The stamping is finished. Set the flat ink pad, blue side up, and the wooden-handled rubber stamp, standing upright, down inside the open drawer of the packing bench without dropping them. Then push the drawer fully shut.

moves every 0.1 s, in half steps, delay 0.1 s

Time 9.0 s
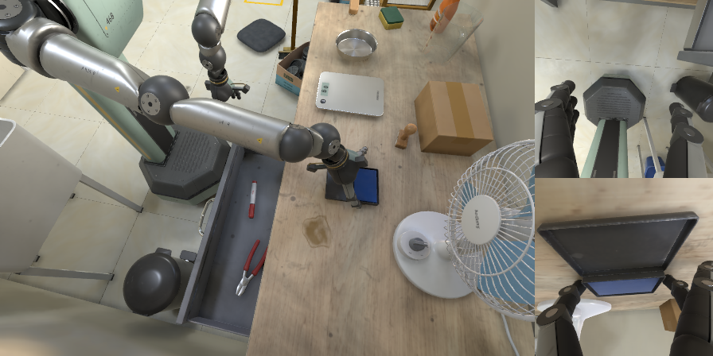C566 R563658318556582494514498599108t500436645i523600632m500562647r477600632e447595338 L460680402499600500480500402126t500576645i523426647m500426647r477426647e477581467

Rt500527502i500495504m500460499r500495504
Ri500494504m500463499r500495504
R491490505t500528500i500494504m500461497r500496503
R489478506i500494504
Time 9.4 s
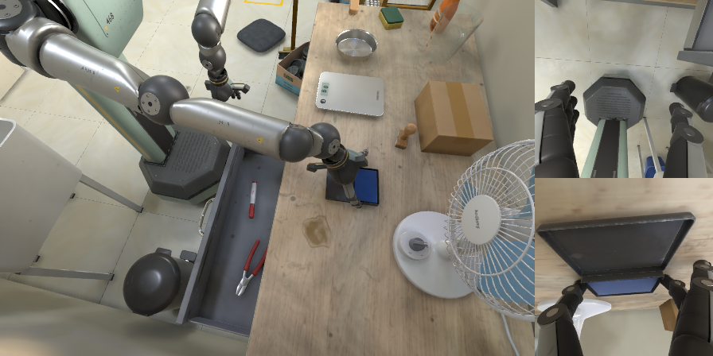C566 R563658318556582494514498599103t500437646i523593637m500559648r477592638e447595338 L460680402499600500480500402126t500576645i523426647m500426647r477426647e477581467

R484470506i500493504r500498501
R476468509i500493504r500498501
R476476509t500526501i500494504m500459498
R485488504i500494503r500497502
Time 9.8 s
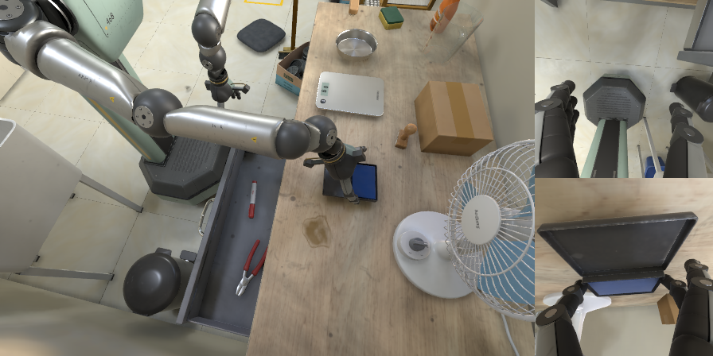C566 R559652319556582494514498599103t500439645i523586641m500560647r477589640e443598333 L460680402499600500480500402126t500576645i523426647m500426647r477426647e477581467

Rr500495503
Ri500498501
R497496505i500497501r500498501
R483494508i500497501r500498501
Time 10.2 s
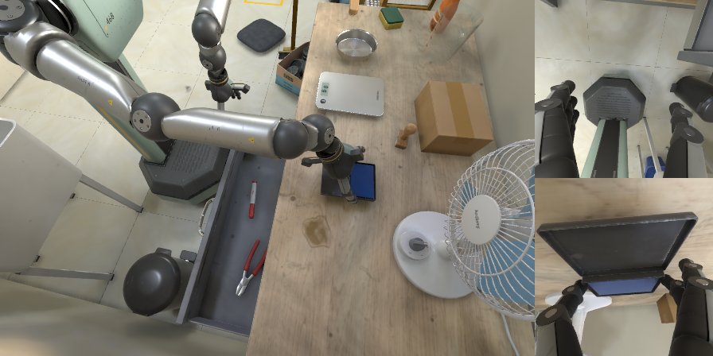C566 R559652319556582494514498599103t500438645i523581644m500559647r477585642e442599331 L460680402499600500480500402126t500576645i523426647m500426647r477426647e477581467

R461490513
R437488517500498500500
R414488524500496500500
R401488529500494500500
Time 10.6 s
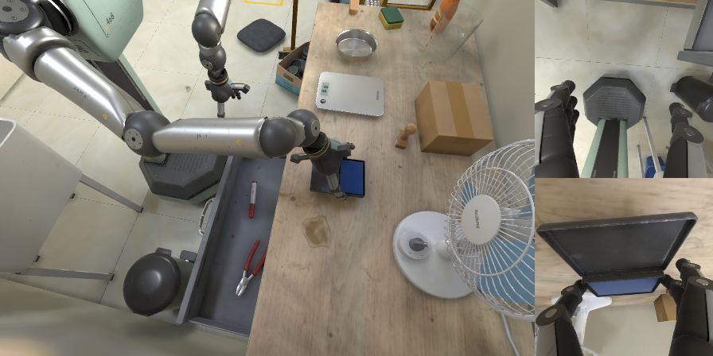C566 R549650322557582494513498599103t500438645i523578645m500559647r477584643e436606325 L460680402499600500480500402126t500576645i523426647m500426647r477426647e477581467

R396488529500492500500
R399488528500492500500e438518452
R400490527499494502500e435492440
R397490528501494507500e444466439
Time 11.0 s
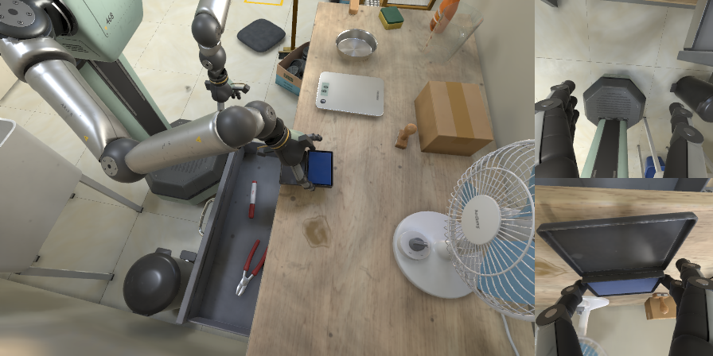C566 R527648328557582497508498600103t500438645i523578645m500559647r477584643e421615314 L460680402499600500480500402126t500576645i523426647m500426647r477426647e477581467

R399490528501492516500e459428440
R406490527502494525500e475390444
R413496522501496531500e493382464
R418508515501498531500e495402478
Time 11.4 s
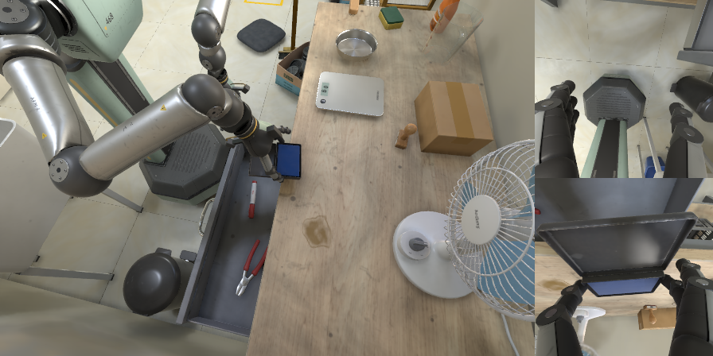C566 R505647334546589499504499600103t500438645i523578645m500559647r477584643e411601301 L460680402499600500480500402126t500576645i523426647m500426647r477426647e477581467

R422532512503498523500e481438480
R434560509502498514500e478466486
R464582501501500507500e487496494
R500590496e503518503
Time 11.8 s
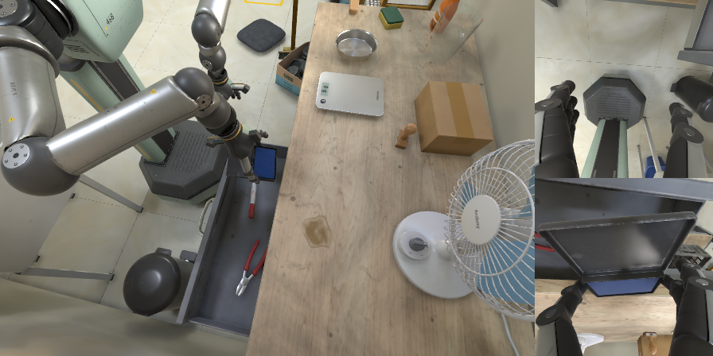C566 R490657336533594500503499600103t500438645i523578645m500559647r477584643e407586296 L460679401499600500480500402126t500576645i523426647m500426647r477426647e477581467

R529588489500500496500
R552576488499498488500
R564568485498500479500
R568566487499500473500
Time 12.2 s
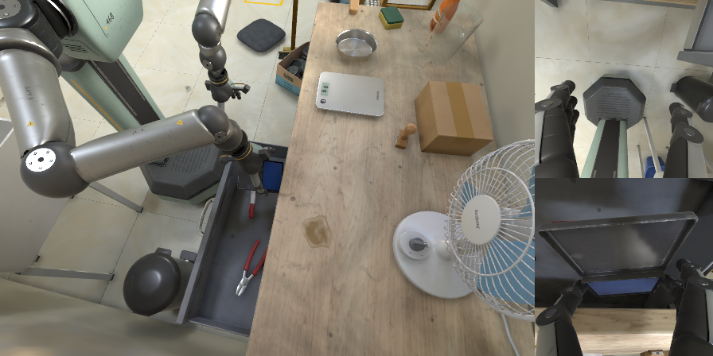C566 R498676334537593500502499600103t500438645i523578645m500559647r477584643e408592297 L460680402499600500480500402126t500576645i523426647m500426647r477426647e477581467

R561566493501500470500
R547560498500500471500
R532550502499500482500
R520534505500500491500
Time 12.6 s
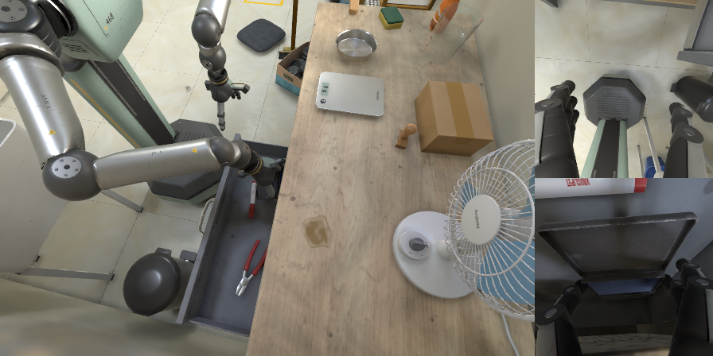C566 R511691332554584500503498600103t500438645i523578645m500559647r477584643e408602299 L460680402499600500480500402126t500576645i523426647m500426647r477426647e477581467

R509514504
hold
hold
hold
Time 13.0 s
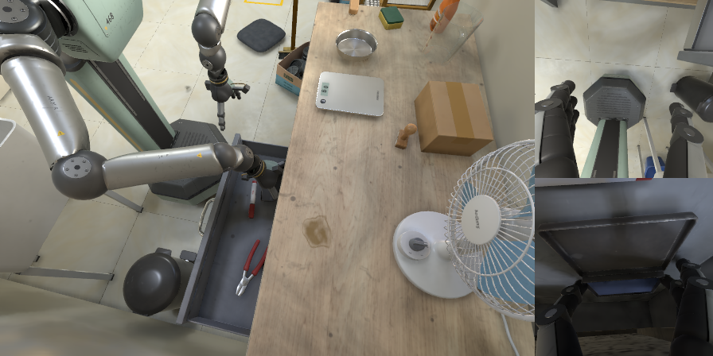C566 R513694332556583500503498600103t500438645i523578645m500559647r477584643e409605301 L460680402499600500480500402126t500576645i523426647m500426647r477426647e477581467

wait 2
R498496504
R497494505
hold
R499496502
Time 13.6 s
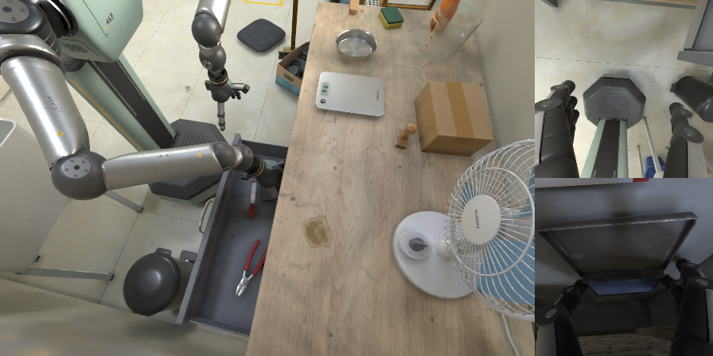C566 R513694333556583500502498600103t500438645i523578645m500559647r477584643e408605301 L460680402499600500480500402126t500576645i523426647m500426647r477426647e477581467

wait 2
R499500502
R499506502
R497508503
R497508503
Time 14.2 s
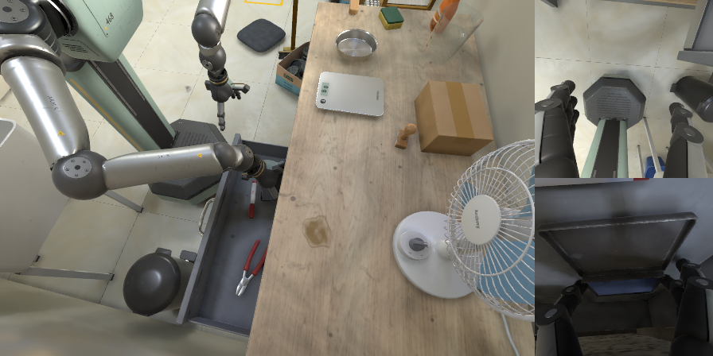C566 R513695333556583500503498600103t500438645i523578645m500559647r477584643e409605301 L460680402499600500480500402126t500576645i523426647m500426647r477426647e477581467

R499508502
R499510502
hold
hold
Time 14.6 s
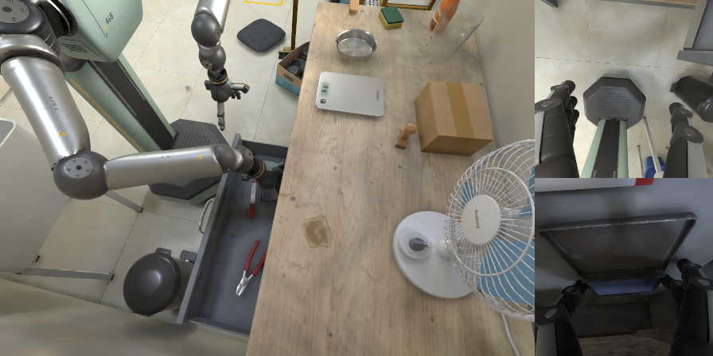C566 R513696333557582501503497600103t500438645i523579644m500559647r477584643e409606301 L460679402499600500480500402126t500576645i523426647m500426647r477426647e477581467

R498508504
hold
hold
R496508505
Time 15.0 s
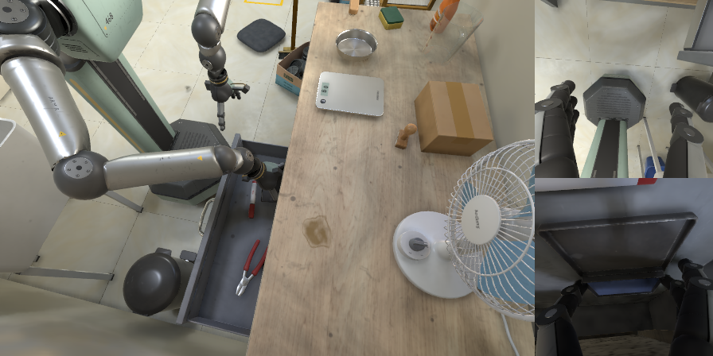C566 R513696333556583502502496600103t500438645i523580644m500559647r477584643e409606301 L460680402499600500480500402126t500576645i523426647m500426647r477426647e477581467

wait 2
Rt500524502m500462498r500498501
Rt500518504i500497502m500475503r500497502
Rt500504503i500496502m500491503r500494502
Rt500495502i500495503m500507502r500493503
R498508504t500489500i500494503m500513499
Ri500494502r500496501
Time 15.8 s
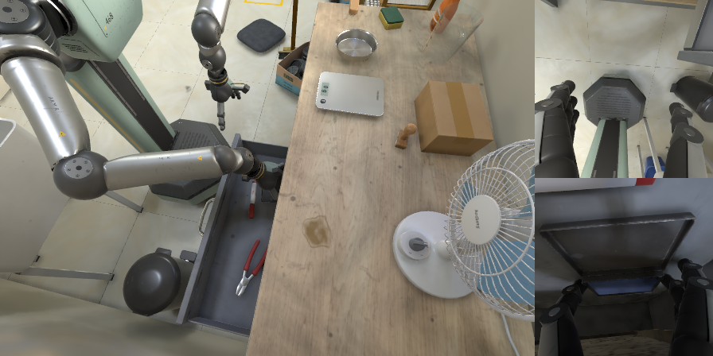C566 R513696333557582502503496600107t500436647i523580644m500561649r477578645e408606301 L460680402499600500480500402126t500576645i523426647m500426647r477426647e477581467

Rt500492498i500494502m500509497
R497508503494500499500t500495498i500493502
Ri500492503m500502499
R495500502i500491504
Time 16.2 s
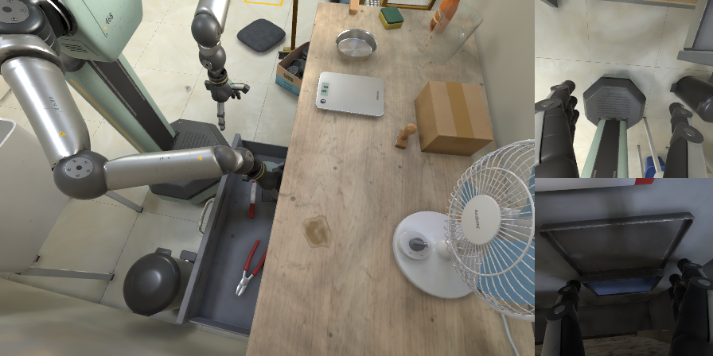C566 R513696333557582503502495600126t500427646i523579644m500573647r477574647e408606301 L460680402499600500480500402126t500576645i523426647m500426647r477426647e477581467

R487478500i500490504
R478450501t500502500i500491503m500496500r500497500
R474428504t500506500i500493500m500493500r500494500
R467422505t500509500i500493499m500490500r500491500
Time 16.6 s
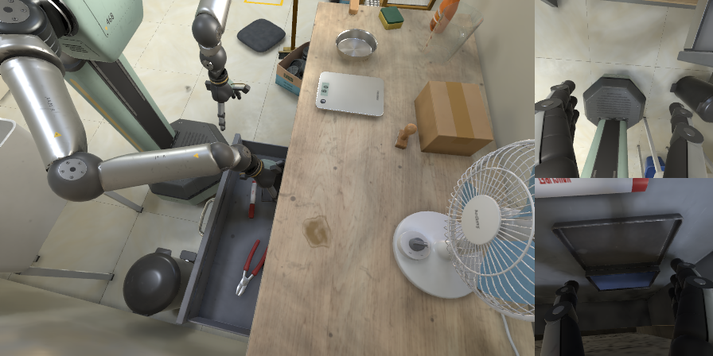C566 R511691333557582501502497600126t500425645i523570648m500573646r477573647e406604299 L460680402499600500480500402126t500576645i523426647m500426647r477426647e477581467

R464424507t500511500i500491499m500490500r500490500 L498498504
R459424508t500510500i500490500m500489500r500489500
R456414509t500508500i500490500m500489500r500489500
R466404511496494498500t500506499i500489500m500488500r500489500e478460486
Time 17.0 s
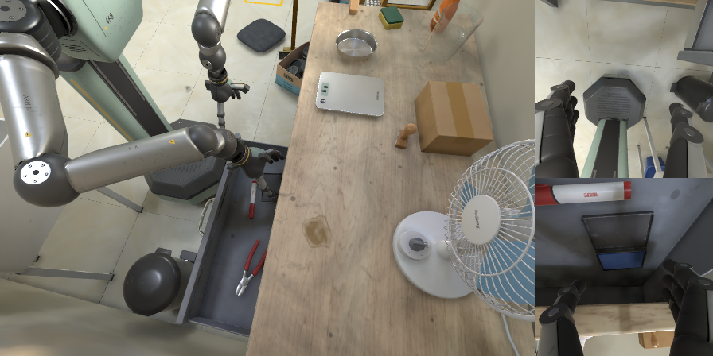C566 R503675334557582500502498600107t500436646i523560647m500561647r477561647e399597294 L460680402499600500480500402126t500576645i523426647m500426647r477426647e477581467

R498394514487482494500t500506499i500489500m500488500r500489500e501456494
R526396514476468491500t500507499i500489500m500488500r500489500
R546420515466460489500t500508500i500489500m500488500r500489500
R558438513462456487500t500509500i500489500m500488500r500488500
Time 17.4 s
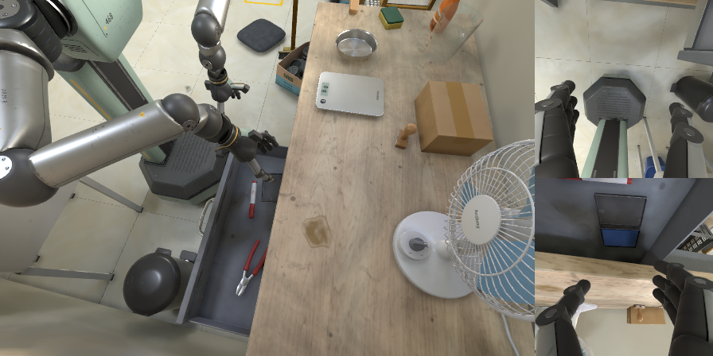C566 R501653336560580500489508599086t500443645i523548647m500547647r477548647e397588292 L460680402499600500480500402126t500576645i523426647m500426647r477426647e477581467

R563450516460454486500t500510500i500490500m500495500r500490500
R564454514458456485500t500510500i500495500m500495500r500495500
R562456513457458484500t500510500i500496500r500496500
R560456514454460485500t500510500
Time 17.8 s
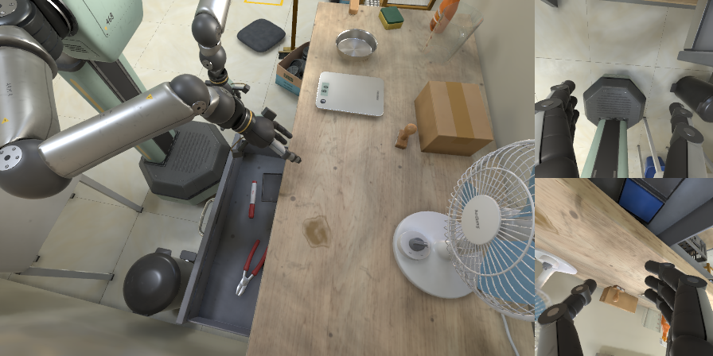C566 R515641339569573499460539583067t500453645i523537647m500538647r477537647e405585295 L460680402499600500480500402126t500576645i523426647m500426647r477426647e477581467

R561454515454460485500t500501500i500497500m500498500r500497500
R560454514454462485500t500507499i500494499m500494499r500494499
R557454515451462486500t500502500i500500499m500499500r500500499e533480515
R556456517449464486500t500503500i500500499m500499500r500499500e534476518
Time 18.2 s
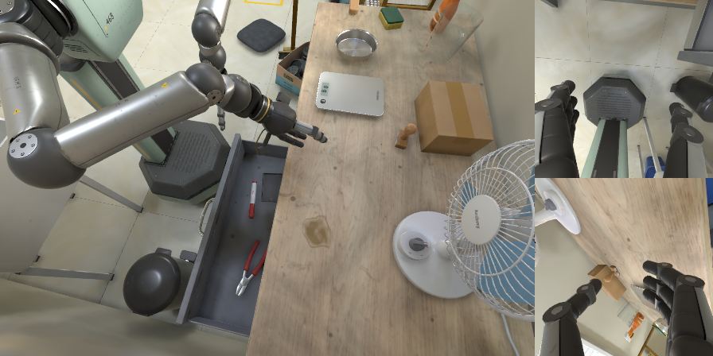C566 R529632341577564497446568550058t500459645i523534647m500534646r477534647e412583299 L460680402499600500480500402126t500576645i523426647m500426647r477426647e477581467

R556454517449466486500t500502500i500503500m500502500r500503500
R554456516447468487500m500502500
R552454515447470487500
R552454515447470487500
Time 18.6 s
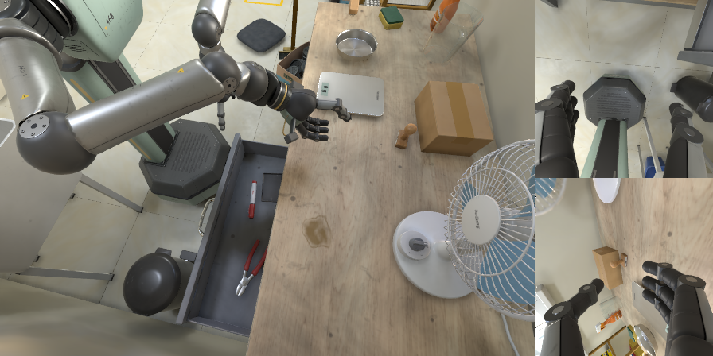C566 R542622344584554496446584505054t500462645i523534646m500534646r477534646e419578303 L460680402499600500480500402126t500576645i523426647m500426647r477426647e477581467

R552454515444470488500
R552454517444474488500
R552454517444476488500
R553454518441476489500
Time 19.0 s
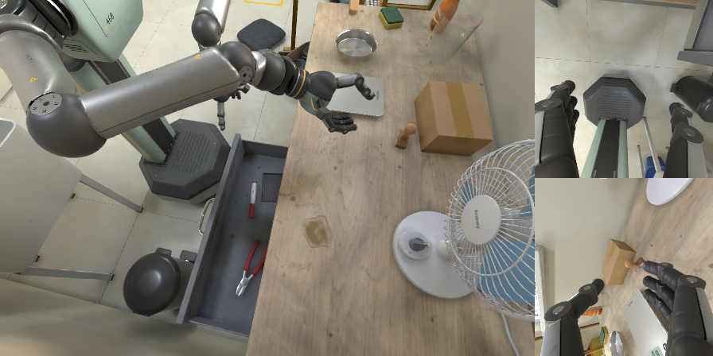C566 R554613347590543495458582460054t500463645i523535646m500535646r477535646e425573308 L460680402499600500480500402126t500576645i523426647m500426647r477426647e477581467

R552454517443478489500
R552454517444480488500
R552454515442482487500
R552454515441484489500
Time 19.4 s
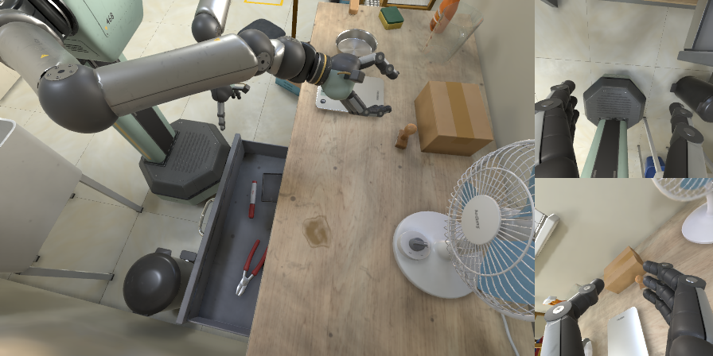C566 R567603351595532494475559423054t500463645i523535646m500535646r477535646e432567316 L460680402499600500480500402126t500576645i523426647m500426647r477426647e477581467

R552452517440486488500e538468557
R555450519441488489500e541472565
R565444521447490491500
R563446520459494492500
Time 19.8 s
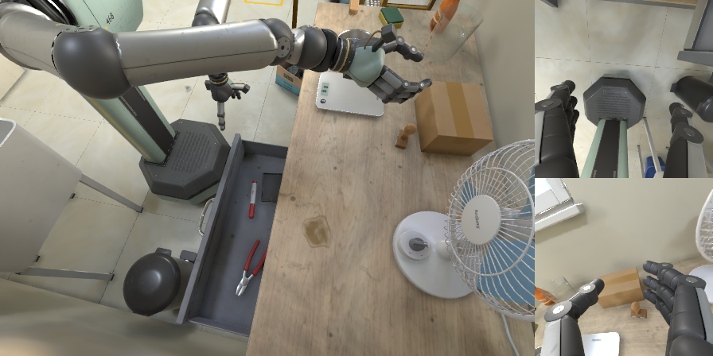C566 R579593354598520493489520403054t500463645i523535646m500535646r477535646e439560327 L460679402499600500480500402126t500576645i523426647m500426647r477426647e477581467

R550454516476498495500
R531468510490500498500
R513484506
hold
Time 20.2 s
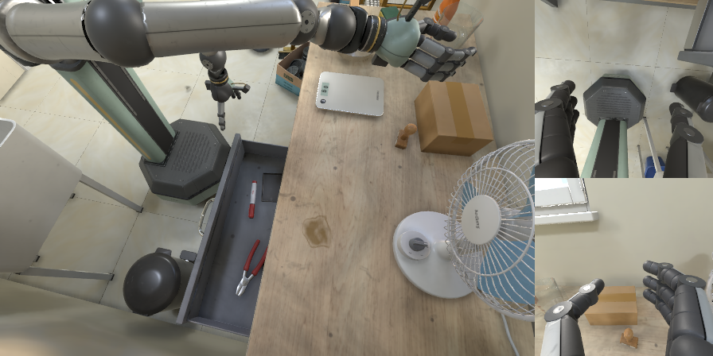C566 R591583357599515492492500400054t500463645i523535646m500535646r477535646e446559340 L460680402499600500480500402126t500576645i523426647m500426647r477426647e477581467

hold
hold
hold
hold
R496498500
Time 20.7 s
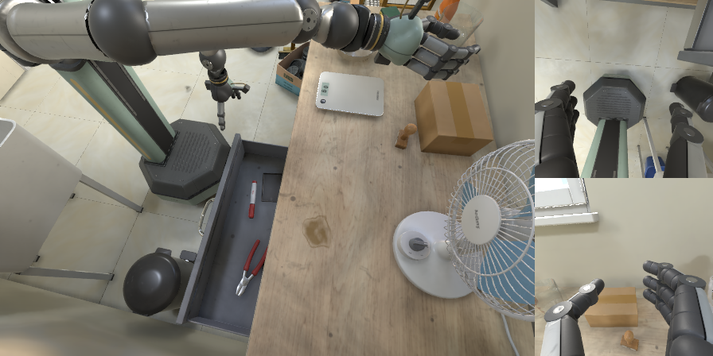C566 R592583357599515492492500400054t500463645i523535646m500535646r477535646e447559341 L460680402499600500480500402126t500576645i523426647m500426647r477426647e477581467

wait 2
R497498503
hold
R497500503 L497500501
R497506503e506516507 L497506501e500510500
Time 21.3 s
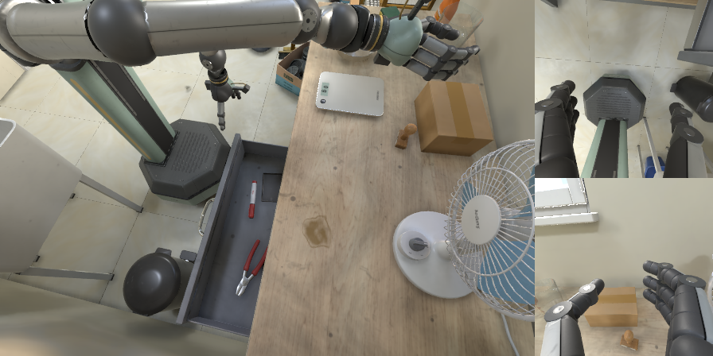C566 R591583357599515492492500400054t500463645i523535646m500535646r477535646e446559341 L460680402499600500480500402126t500576645i523426647m500426647r477426647e477581467

R497516503e506526507 L499518502e500522500
R499528502e503538508 L499528502e502530501
R499536502e506544507 L499536502e502540501
R497546503e504546506 L499546502e500546500
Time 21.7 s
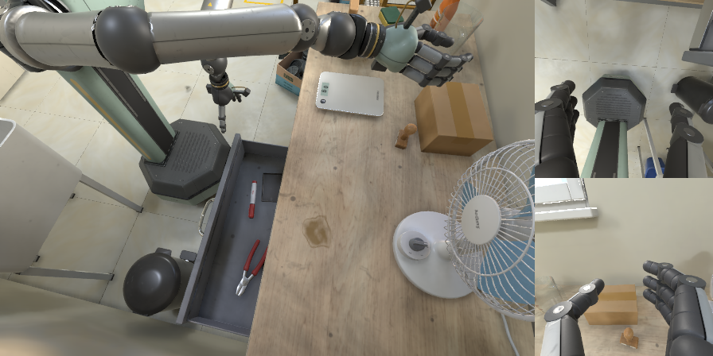C566 R591589357599515492492500400054t500463645i523535646m500535646r477535646e447563341 L460685402499600500480500402126t500576645i523426647m500426647r477426647e477585467

R497546503e506548507 L499548502e501548498
R497540503e504550506 L497542501e500544500
R497538501e504550506 L498540499e500542500
R497538501e504548506 L499540502e500542500
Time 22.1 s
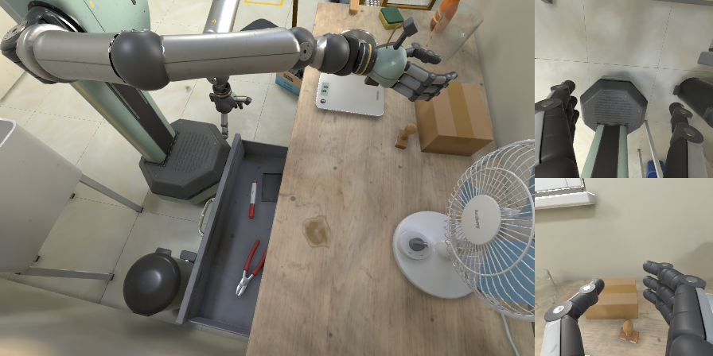C566 R591599357599515492492500400054t500463645i523535646m500535646r477535646e447573341 L460695402499600500480500402126t500576645i523426647m500426647r477426647e477595467

R497536503e504546506 L499536502e500540500
R497536503e504546506 L499538502e500542500
R497538501e504546506 L497540501e500544500
R497536501e504546506 L497538501e500540500
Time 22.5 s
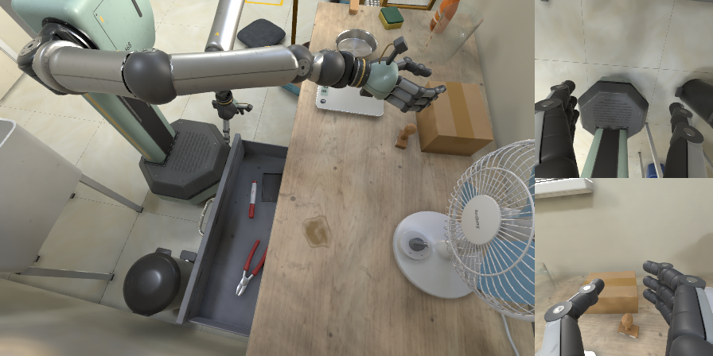C566 R591608357599515492492500400054t500463645i523535646m500535646r477535646e447582341 L460704402499600500480500402126t500576645i523426647m500426647r477426647e477604467

R497538503e504548506 L499536502e500540500
R497542503e504550506 L499542502e500546500
R497542501e504550506 L499542502e500546500
R499540502e504550506 L499542502e500546500
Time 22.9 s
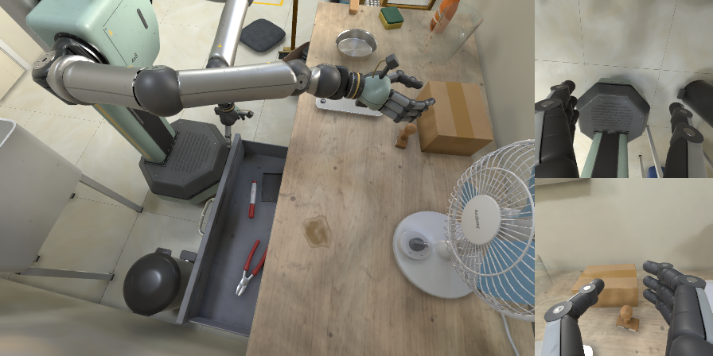C566 R591617357599515492492500400054t500463645i523535646m500535646r477535646e447591341 L460713402499600500480500402126t500576645i523426647m500426647r477426647e477613467

R497534501e504544506 L497536501e500540500
R497534503e504542506 L497536501e500538500
R497536503e504546506 L499538502e500540500
R497540501e504548506 L500540500e500542500
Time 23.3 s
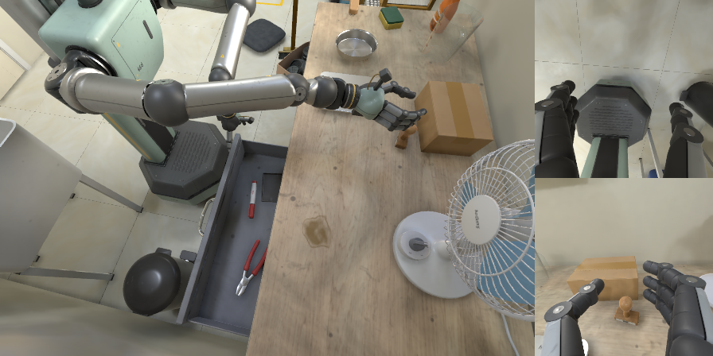C566 R591626357599515492492500400054t500463645i523535646m500535646r477535646e447600341 L460722402499600500480500402126t500576645i523426647m500426647r477426647e477622467

R499538502e504548506 L500538500e500542500
R498530504e504542506 L497532501e499538502
R497518503e502532505 L499520502e501528503
R497506503e501520507 L499510502
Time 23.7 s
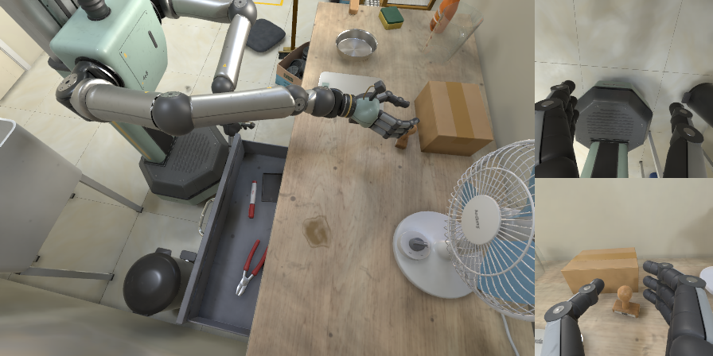C566 R591634357599515492492500400054t500463645i523535646m500535646r477535646e447609341 L460730402499600500480500402126t500576645i523426647m500426647r477426647e477631467

R497500501
hold
hold
hold
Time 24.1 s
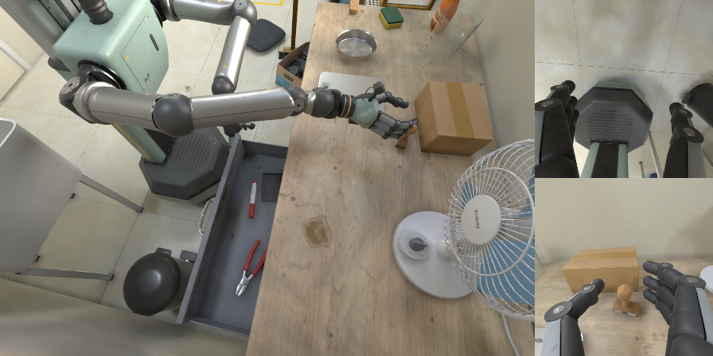C566 R591634357599515492492500400054t500463645i523535646m500535646r477535646e447610341 L460731402499600500480500402126t500576645i523426647m500426647r477426647e477632467

R499502502499500502500
R505516504499500506500t500504500i500497500m500497500r500496500
R513530506500500513500t500503500i500499500m500499500r500499500
R519536507500500513500t500506499i500497500m500497500r500497500
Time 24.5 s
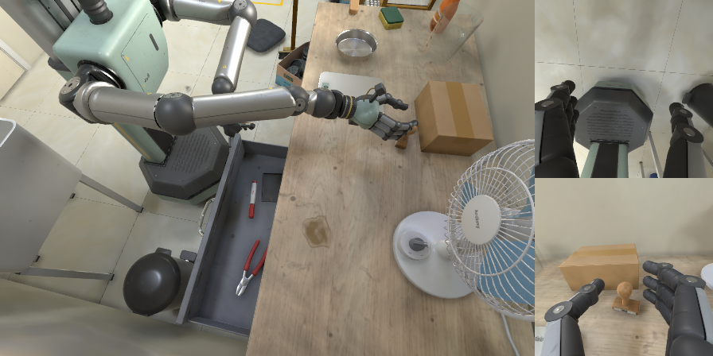C566 R592637357598519492492500400052t500464645i523534646m500534646r477534646e447611342 L460731402499600500480500402126t500576645i523426647m500426647r477426647e477632467

R520532505500500509500t500502500
R519532502t500503500i500499500
R518526499501500503500t500506500i500497500m500497500r500496500
R516524499t500500501i500499500m500499500r500499500
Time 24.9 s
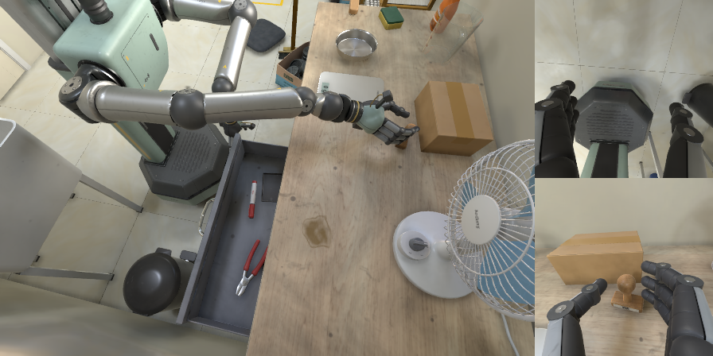C566 R598645357597525492492500400047t500467645i523532646m500532646r477532646e451617351 L460731402499600500480500402126t500576645i523426647m500426647r477426647e477632467

R513520500t500499500
R506512501
R499502502
hold
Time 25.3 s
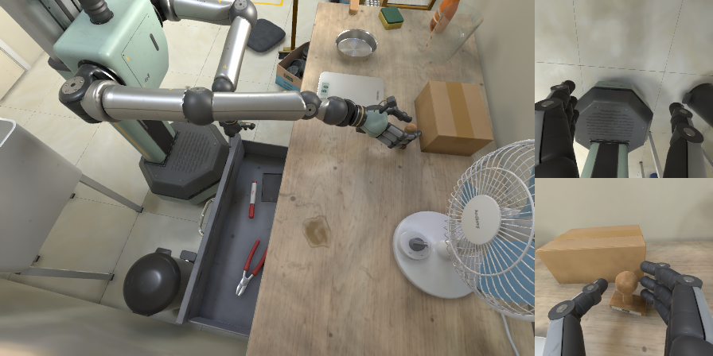C566 R601649357596525493492500400046t500468645i523531646m500531646r477531646e454624359 L460731402499600500480500402126t500576645i523426647m500426647r477426647e477633467

Rt500502500i500499500m500499500r500499500
Rt500505500i500495500m500495500r500495500
Rt500509500i500492500m500492500r500492500
Rt500511500i500489500m500489500r500489500
Rt500502500i500499500m500499500r500499500
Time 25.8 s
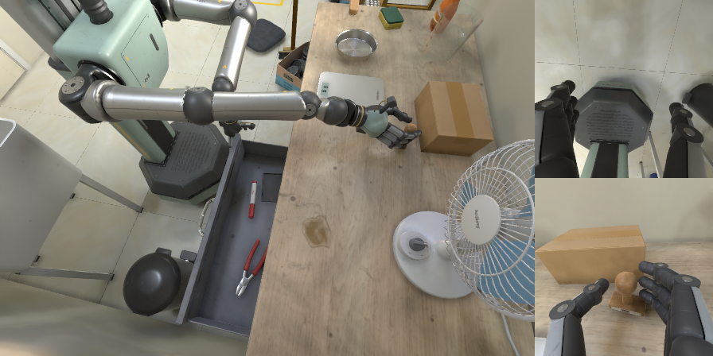C566 R601649357596525492492500400039t500471645i523528646m500527646r477528646e454625360 L460731402499600500480500402126t500576645i523426647m500426647r477426647e477633467

Rt500506499i500498500m500497500r500498500
Rt500499500i500499500m500501500r500499500
Ri500495500r500495500
Rt500499500
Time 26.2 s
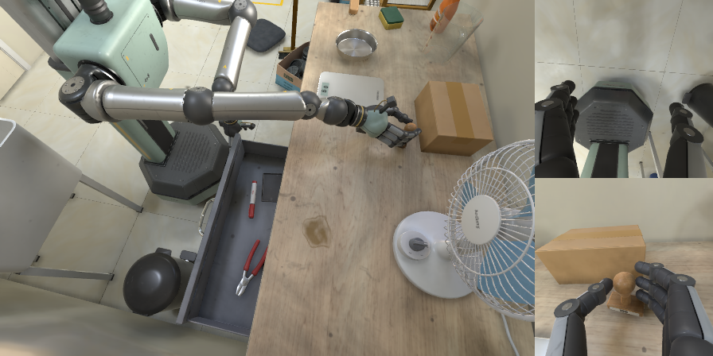C566 R601649357596525492492500400030t500476645i523523646m500524647r477523646e454625360 L460731402499600500480500402126t500576645i523426647m500426647r477426647e477633467

Rt500503500i500499500m500498500r500499500
Rt500508498i500499499m500495499r500499499
Rt500511497i500498499m500494499r500498499
R493496501m500494498r500497499
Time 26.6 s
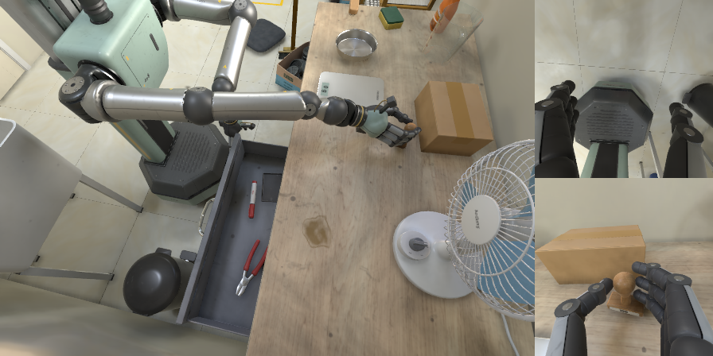C566 R601649357596525492492500400029t500477645i523520646m500523647r477520646e454625360 L460731402499600500480500402126t500576645i523426647m500426647r477426647e477633467

R490486502i500497499m500492498
R488474501m500490498
R481470502r500498500
R476472504i500499500
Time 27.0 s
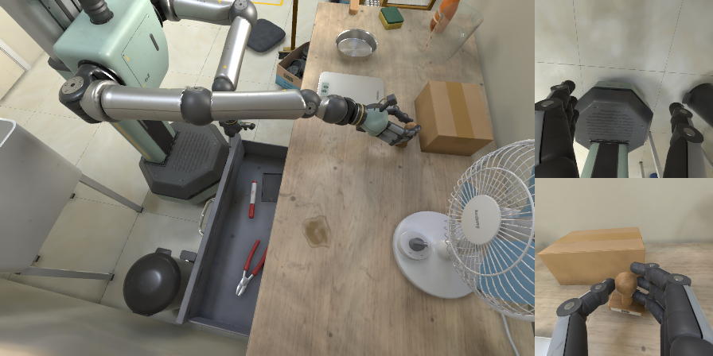C566 R600647357596525492492500400027t500480644i523517645m500525647r477518646e454622358 L460731402499600500480500402126t500576645i523426647m500426647r477426647e477633467

R482482501m500489497
R491492500
hold
hold
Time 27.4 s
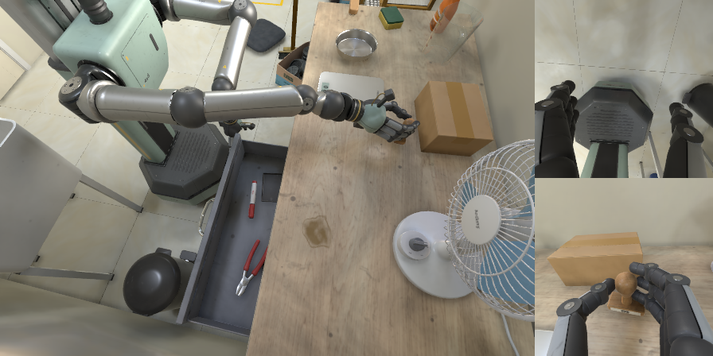C566 R597643357596525492492500400027t500480644i523516645m500524647r477518646e452617352 L460731402499600500480500402126t500576645i523426647m500426647r477426647e477633467

hold
hold
R495496502
hold
R496496500
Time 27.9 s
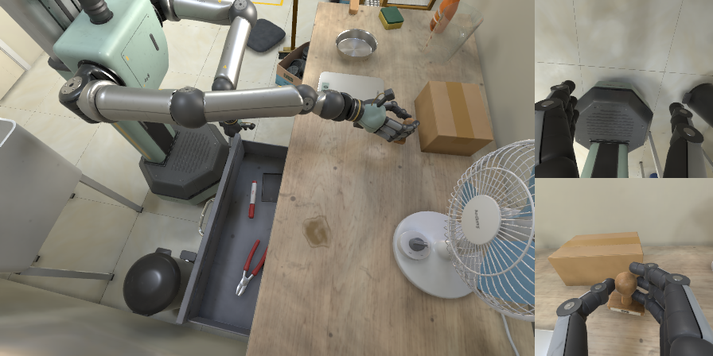C566 R597643357596525492492500400027t500480644i523516645m500524647r477518646e452617352 L460731402499600500480500402126t500576645i523426647m500426647r477426647e477633467

R496496500
hold
hold
R480494482
R460490462500502500500
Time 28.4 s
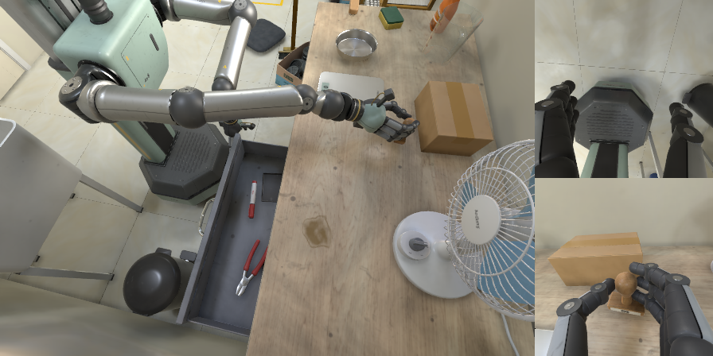C566 R597643357596525492492500400027t500480644i523516645m500524647r477518646e451616351 L460731402499600500480500402126t500576645i523426647m500426647r477426647e477633467

R441488442500508500500
R428488432500514500500
R424492426500520500500
R426496426500524500500
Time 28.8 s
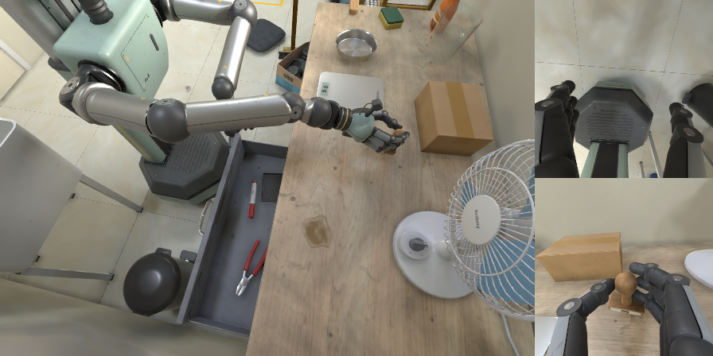C566 R585641345596525486486500401026t500480644i523516645m500524647r477518646e443609334 L460731402499600500480500402126t500576645i523426647m500426647r477426647e477633467

R426498426500528500500 L499498502
R424498426500530500500
R426498426500530500500t500506499m500489497r500498499
R425498424500530500500
